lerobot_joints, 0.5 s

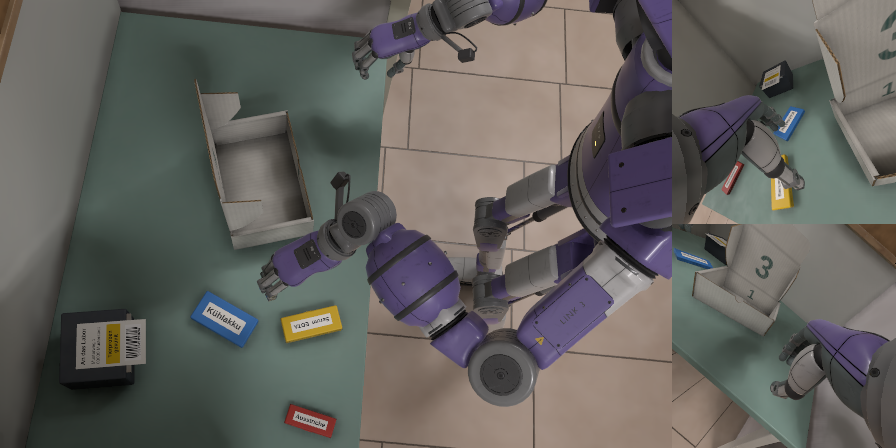R joints 6 40 -16 131 17 -64 27, 391 -187 113, 17 4 -98, 96 20 18, 37, tips 15 21 124, 21 72 125, 4 73 125, -13 74 122. L joints 53 43 -54 104 21 -86 78, 512 221 122, 3 -3 -100, -87 -50 -1, 86, tips 15 4 125, 21 -97 126, 4 -97 126, -13 -97 121. Torso joints 519. Base. Camera 482 585 1354, -3 -35 -94, -100 -8 6
{"right_j1.pos": 6.0, "right_j2.pos": 39.7, "right_j3.pos": -15.7, "right_j4.pos": 130.6, "right_j5.pos": 17.3, "right_j6.pos": -63.8, "right_j7.pos": 26.9, "right_grip.pos": 38, "right_thumb_x.pos": 15.4, "right_thumb_y.pos": 21.0, "right_thumb_z.pos": 124.1, "right_index_x.pos": 20.9, "right_index_y.pos": 72.1, "right_index_z.pos": 125.3, "right_middle_x.pos": 4.4, "right_middle_y.pos": 73.0, "right_middle_z.pos": 125.0, "right_ring_x.pos": -12.6, "right_ring_y.pos": 73.6, "right_ring_z.pos": 121.9, "left_j1.pos": 53.4, "left_j2.pos": 42.5, "left_j3.pos": -53.7, "left_j4.pos": 103.8, "left_j5.pos": 20.7, "left_j6.pos": -85.7, "left_j7.pos": 77.8, "left_grip.pos": 90, "left_thumb_x.pos": 15.1, "left_thumb_y.pos": 4.0, "left_thumb_z.pos": 124.6, "left_index_x.pos": 20.5, "left_index_y.pos": -97.0, "left_index_z.pos": 125.9, "left_middle_x.pos": 4.4, "left_middle_y.pos": -97.5, "left_middle_z.pos": 125.7, "left_ring_x.pos": -12.9, "left_ring_y.pos": -97.3, "left_ring_z.pos": 121.3, "t1.pos": 519.0, "forward.pos": 0.0, "left.pos": 0.0, "turn_left.pos": 0.0}

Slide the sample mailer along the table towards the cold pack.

{"right_j1.pos": 5.9, "right_j2.pos": 39.6, "right_j3.pos": -15.8, "right_j4.pos": 130.4, "right_j5.pos": 17.3, "right_j6.pos": -63.6, "right_j7.pos": 26.8, "right_grip.pos": 38, "right_thumb_x.pos": 15.5, "right_thumb_y.pos": 20.8, "right_thumb_z.pos": 124.1, "right_index_x.pos": 21.0, "right_index_y.pos": 72.6, "right_index_z.pos": 125.4, "right_middle_x.pos": 4.4, "right_middle_y.pos": 73.6, "right_middle_z.pos": 125.4, "right_ring_x.pos": -12.6, "right_ring_y.pos": 73.5, "right_ring_z.pos": 121.9, "left_j1.pos": 55.3, "left_j2.pos": 37.5, "left_j3.pos": -49.3, "left_j4.pos": 92.2, "left_j5.pos": 16.9, "left_j6.pos": -98.6, "left_j7.pos": 95.4, "left_grip.pos": 90, "left_thumb_x.pos": 15.1, "left_thumb_y.pos": 3.0, "left_thumb_z.pos": 124.6, "left_index_x.pos": 20.6, "left_index_y.pos": -96.9, "left_index_z.pos": 125.9, "left_middle_x.pos": 3.6, "left_middle_y.pos": -97.8, "left_middle_z.pos": 125.5, "left_ring_x.pos": -12.9, "left_ring_y.pos": -97.4, "left_ring_z.pos": 121.3, "t1.pos": 519.7, "forward.pos": 0.1, "left.pos": 0.0, "turn_left.pos": 0.0}
